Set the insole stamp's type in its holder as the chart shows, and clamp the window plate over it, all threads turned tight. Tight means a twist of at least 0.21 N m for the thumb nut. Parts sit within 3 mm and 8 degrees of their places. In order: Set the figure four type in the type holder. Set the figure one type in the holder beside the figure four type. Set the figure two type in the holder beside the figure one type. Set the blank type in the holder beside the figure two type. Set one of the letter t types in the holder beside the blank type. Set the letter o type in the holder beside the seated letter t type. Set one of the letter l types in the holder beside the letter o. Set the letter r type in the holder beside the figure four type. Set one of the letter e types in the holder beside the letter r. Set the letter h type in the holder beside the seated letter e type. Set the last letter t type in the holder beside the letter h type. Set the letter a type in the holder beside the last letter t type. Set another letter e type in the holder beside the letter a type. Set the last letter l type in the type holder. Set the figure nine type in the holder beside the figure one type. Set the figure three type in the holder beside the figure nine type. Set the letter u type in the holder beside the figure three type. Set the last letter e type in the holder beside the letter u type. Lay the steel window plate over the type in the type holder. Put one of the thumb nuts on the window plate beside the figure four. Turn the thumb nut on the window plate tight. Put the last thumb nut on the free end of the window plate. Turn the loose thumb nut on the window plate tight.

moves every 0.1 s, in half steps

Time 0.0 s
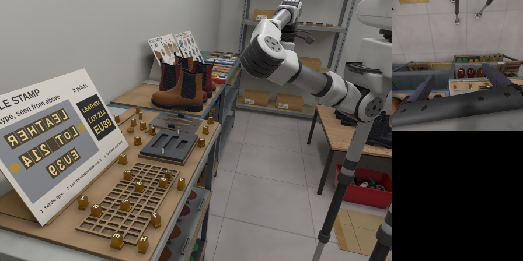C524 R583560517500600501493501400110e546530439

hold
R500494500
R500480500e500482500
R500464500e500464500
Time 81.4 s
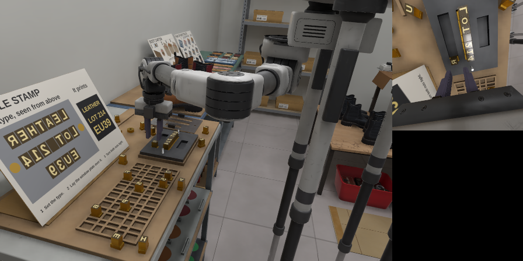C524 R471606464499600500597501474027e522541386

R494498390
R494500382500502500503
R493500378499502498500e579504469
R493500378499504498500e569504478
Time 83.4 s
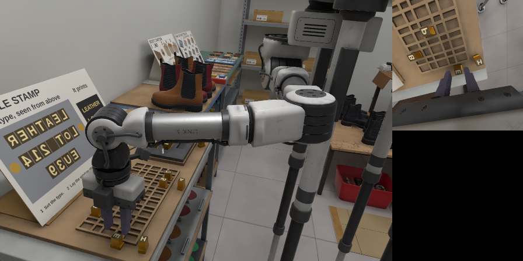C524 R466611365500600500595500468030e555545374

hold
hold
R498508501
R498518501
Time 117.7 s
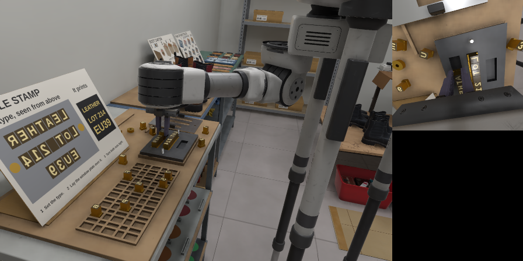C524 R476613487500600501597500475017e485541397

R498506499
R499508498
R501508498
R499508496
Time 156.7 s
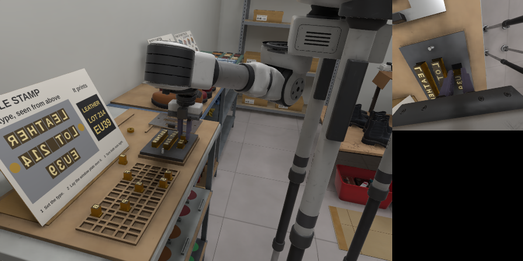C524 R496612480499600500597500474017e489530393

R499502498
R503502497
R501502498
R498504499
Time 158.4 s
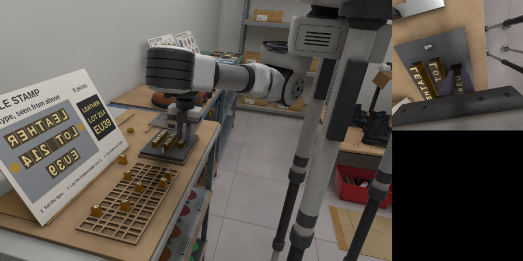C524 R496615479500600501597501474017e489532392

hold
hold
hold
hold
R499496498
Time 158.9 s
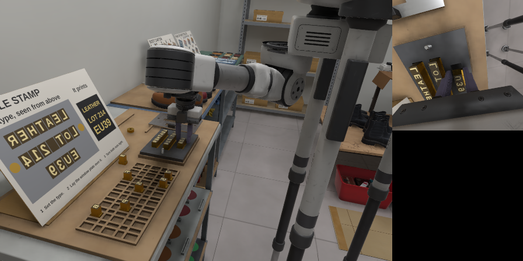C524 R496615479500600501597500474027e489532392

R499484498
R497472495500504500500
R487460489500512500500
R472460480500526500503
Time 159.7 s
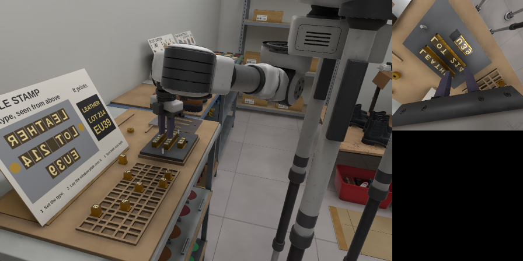C524 R478605468500600501567501426030e499529382

R405502438500594500500
R405504438500594500500
R407510438500592500500
R415518444500584500500
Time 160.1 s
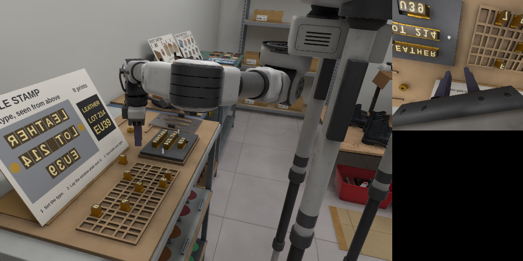C524 R458607454501600501505501400030e503534377

R429522452498570501500
R448522466499552502500
R470516481501532502500
R485508491501516502500
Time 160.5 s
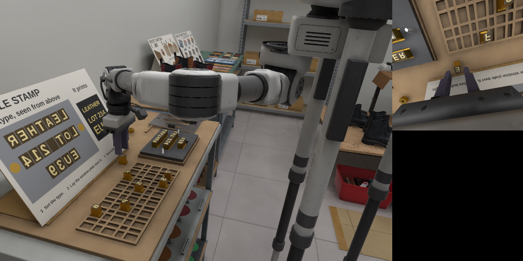C524 R449610448500600500473500404030e502538376

hold
hold
R500500500500500500500
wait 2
R506506500500498500500
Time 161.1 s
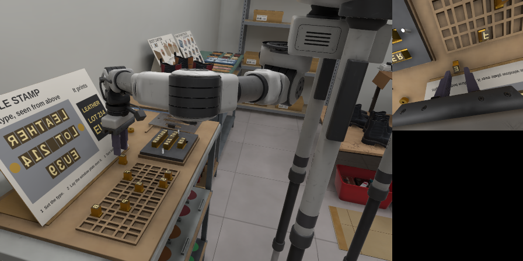C524 R448611448500600500471500404030e502539376

R511514501500496500500
R507524502
R502532501
R500526500
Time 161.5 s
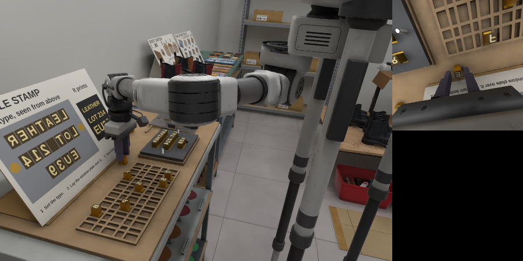C524 R449616448500600500472500404030e502541376

R500516500500500500470
R500508500
hold
hold
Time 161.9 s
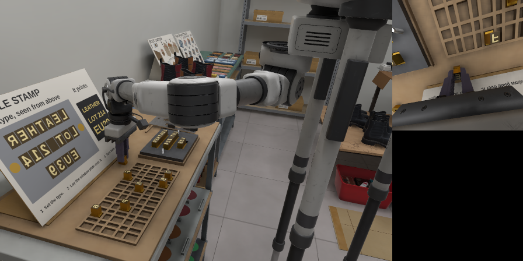C524 R449618448500600500472500404015e502542376

hold
hold
R500496500
R500480500
R502462501500496500500
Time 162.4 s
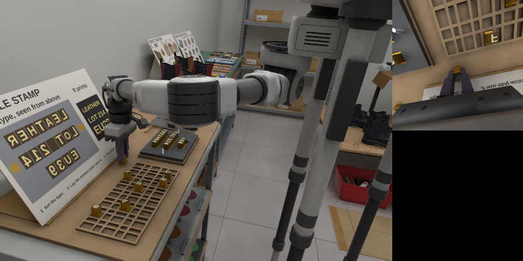C524 R449616448500600500472500404015e502541376

R510446508498484501500
R519438518500468500500
R530452529500442500500
R544474540500420500500
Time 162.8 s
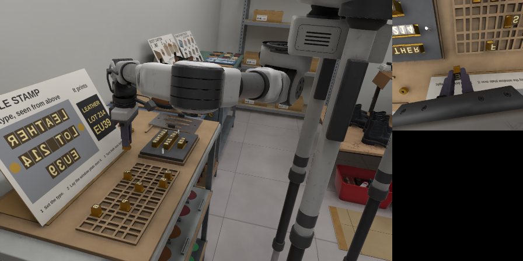C524 R453605451500600500498500400015e503534376

R552490548500406500500e491482513
R555498552500398500500e484488519
R558500555499396498500e481484522
R558498555500394500500
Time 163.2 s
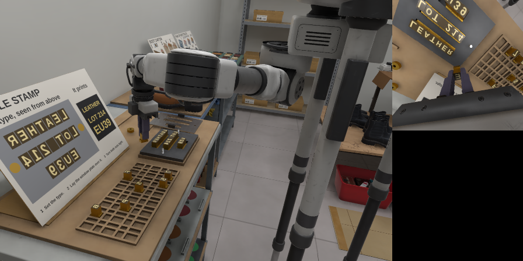C524 R465604463500600500565500424015e500530380

R558498555500394500500
R559498553500394500500
R557500553500394500500
R557500553500394500500
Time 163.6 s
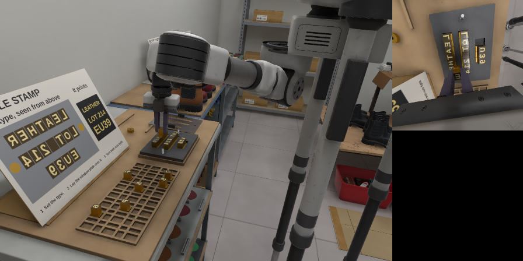C524 R478603474500600499600500494015e495524388

R558498555500392500500
R558498555500392500500
R557508553500394500500
R555518552500398500500e468490560
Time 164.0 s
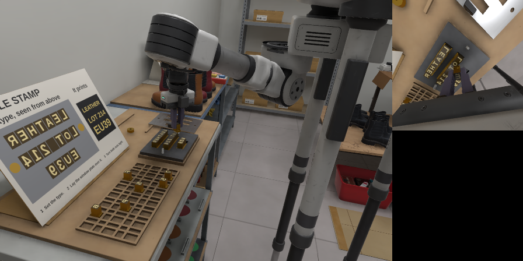C524 R491604486500600500574500567015e489518400

R547526545501412502500e463526547
R538532535501430502500e465540540
R525528522500454500500e477524529
R513516511500474500500
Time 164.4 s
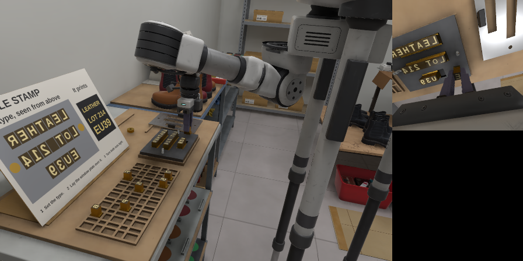C524 R500610494500600500531500595015e482523410

R505506505
hold
hold
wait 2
R500500500
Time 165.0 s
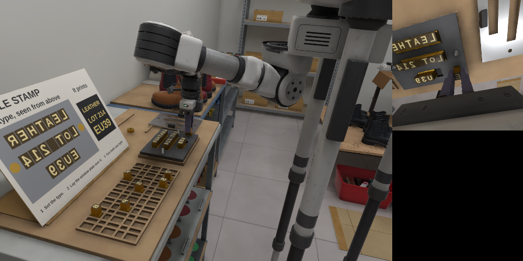C524 R500611495499600500526500596015e481523411

R500504500
R500506500
R500506500
R500506500
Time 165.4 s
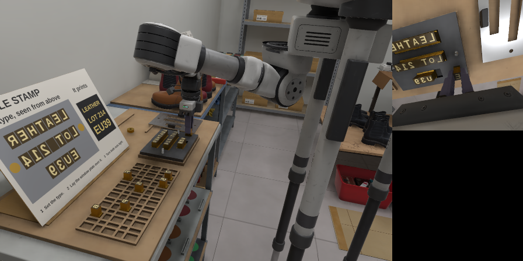C524 R500612495500600500526500596015e481524412

R500506500
R500500500
hold
hold
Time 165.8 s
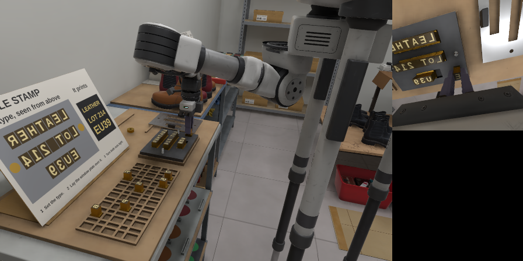C524 R500612495499600500526500596015e481524412

hold
hold
hold
R500500500500500500514
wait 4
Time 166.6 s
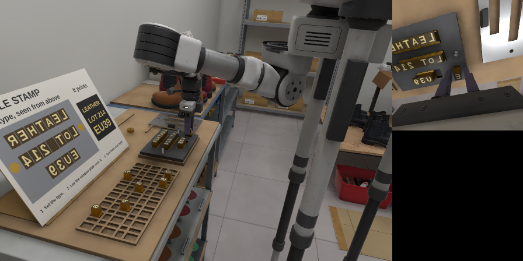C524 R500612495499600500526500596029e481524412

R500492500
R500482500
R500472500500504500500
R500466500499510498500
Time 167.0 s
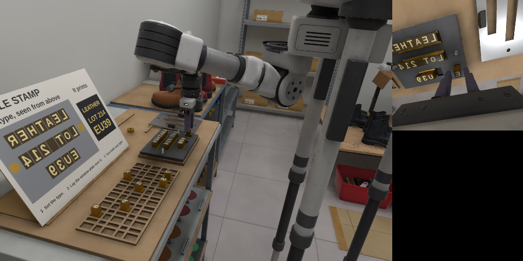C524 R500609495499600500527500596029e482522411

R500470500499528498500
R500480500500546500500
R501486502500566500500
R501490502500584500500
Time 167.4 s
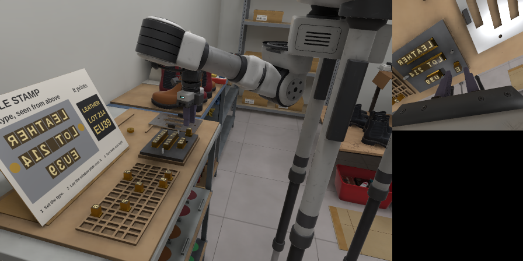C524 R500604495500600500551500586029e483521410

R501490502499592498500
R501492502499594498500
R501496502502594499500
R502504501502592499500
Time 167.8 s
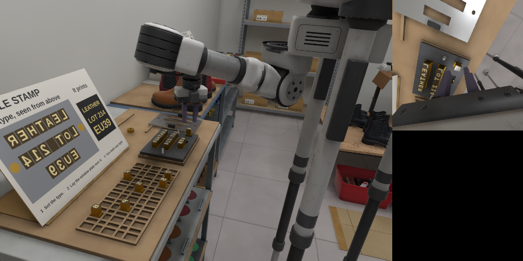C524 R501602495500600500597500526029e482524409

R502512501500578500500
R501516502500562500500
R501514502499540498500
R500508500500522500500
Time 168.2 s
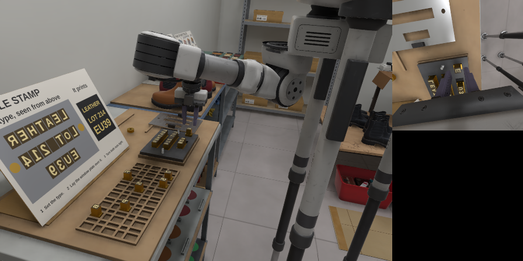C524 R501605495500600500598500479029e481528409

R500504500500510500500
hold
hold
hold
hold
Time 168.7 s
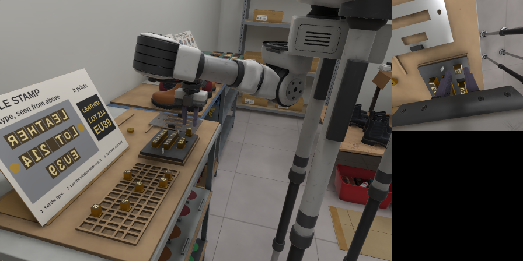C524 R501605495500600500597500474029e481528409

R500508500
R500518500
R501526502
R501530502501500502500
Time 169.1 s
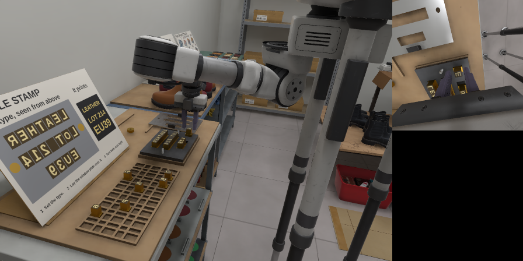C524 R501609496500600500597500475029e480530410

R501524502
R501514502
R500506500
hold
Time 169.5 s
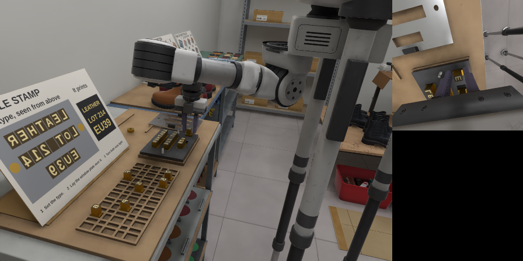C524 R501613496500600500597500475029e479532411

hold
R500500500500500500471
hold
hold
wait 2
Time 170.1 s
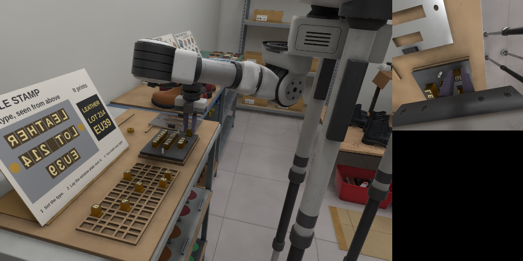C524 R501613496500600500597500475017e479532411

hold
R500498500
R500484500
R499470496
R496466485e513486472
